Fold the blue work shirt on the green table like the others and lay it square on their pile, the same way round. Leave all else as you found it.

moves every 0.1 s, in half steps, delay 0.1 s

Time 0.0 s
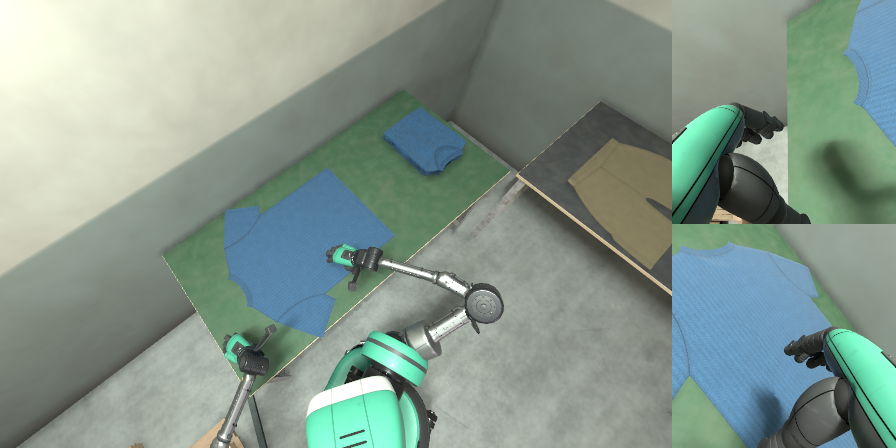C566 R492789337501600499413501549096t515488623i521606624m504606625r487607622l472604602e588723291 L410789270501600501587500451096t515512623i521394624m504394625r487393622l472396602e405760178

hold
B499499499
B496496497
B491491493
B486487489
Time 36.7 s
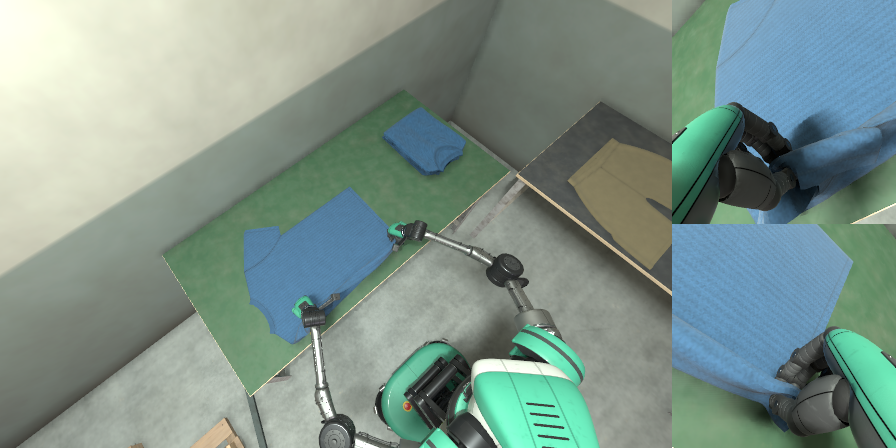C566 R550829376513598484437521575001t516541623i520557625m504556625r488552622l472553609e636782330 L462813303514598484563479425000t517456622i522440625m504442625r488446622l472445609e488770209

hold
hold
Rr500499500
hold
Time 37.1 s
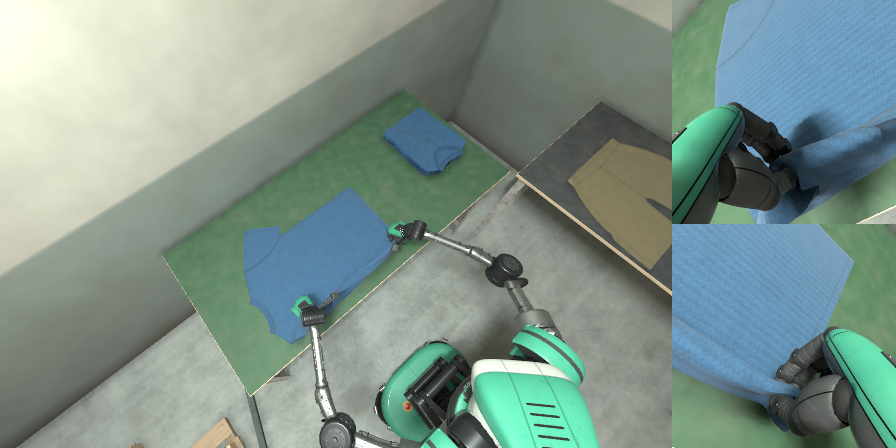C566 R550829376513598484437521575001t516541623i521557625m503556625r488551622l472553609e636782330 L462813303513598485563480425000t517456622i522440625m504442625r488446622l472445609e488770209

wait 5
L502500498
R502500498 L503500496 B502500500
R505500495e509494504 L505498495 B503500500
R505500493 L505500493e495492493 B504500500
R508498491 L506500491 B506500500
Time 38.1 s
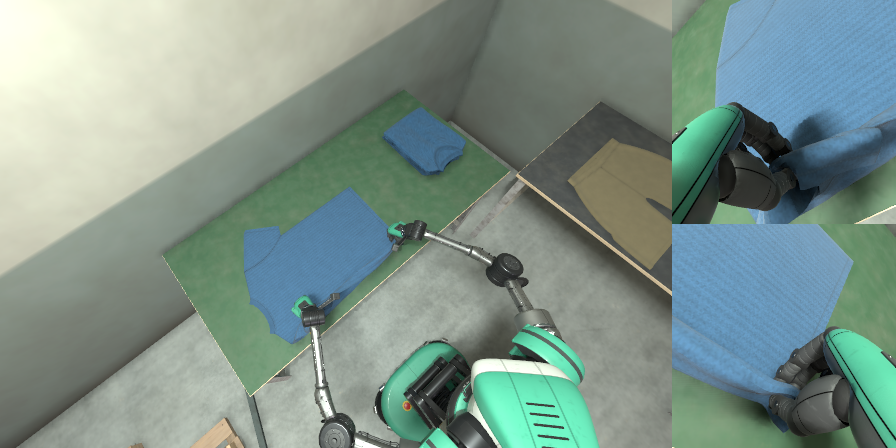C566 R550829376513598484437521575001t516541623i521557625m503556625r488551622l472553609e637781331 L462814303513598485563480425000t517456622i522440625m504442625r488446622l472445609e486770208

R510498490 L508496489 B507500500
R508500489 L510500490 B507500500
R511500486 L511500486 B508500500
R513498484 L513498484 B510500500
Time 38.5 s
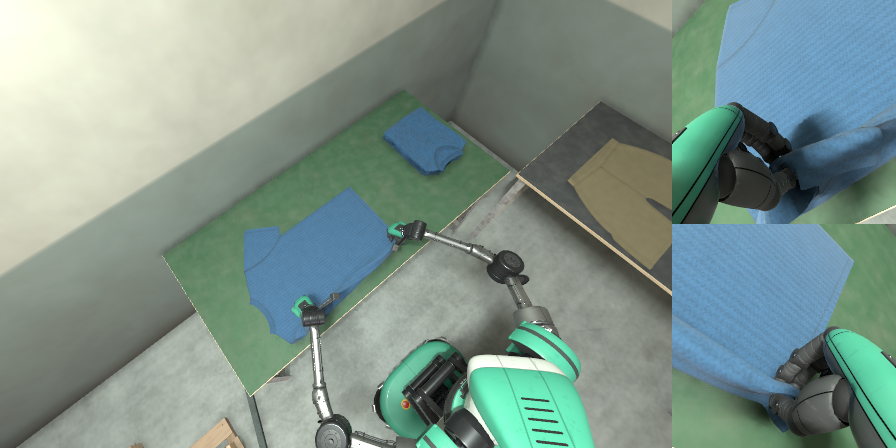C566 R550829376513598484437520575001t516541623i521557625m503556625r488551622l472553609e638782334 L462813303513598485563480425000t517456622i522440625m504442625r488446622l472445609e484769207

R515500485 L515498485 B511500500
R516500483 L516500483498500498500 B512500500
R516500481 L516500481 B513500500
R516498479 L516498479 B513500500
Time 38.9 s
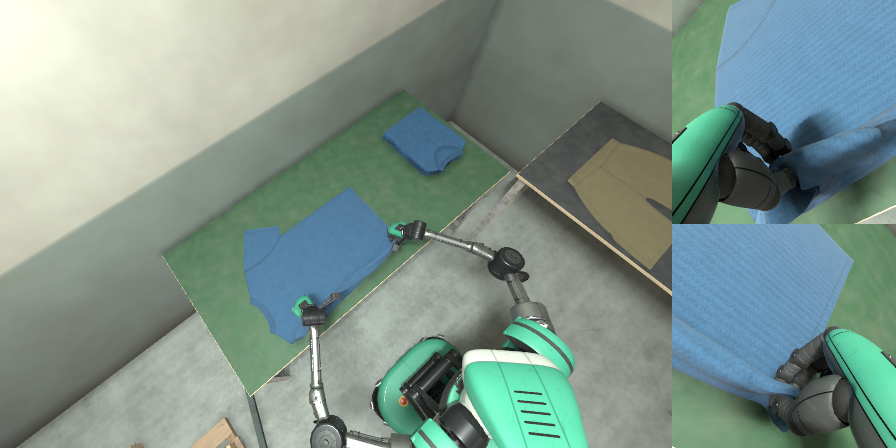C566 R550829376513598484437520575001t516541623i521557625m503556625r488551622l472553609e639782337 L462813303513598484563479425000t517456622i522440625m504442625r488446622l472445609e480770207

R518500479 L519498477500500500500 B514500500
R519500477 L519500475 B515500500
R519500477m501494498 L519500477 B515500500
R521500476 L519500477 B516500500
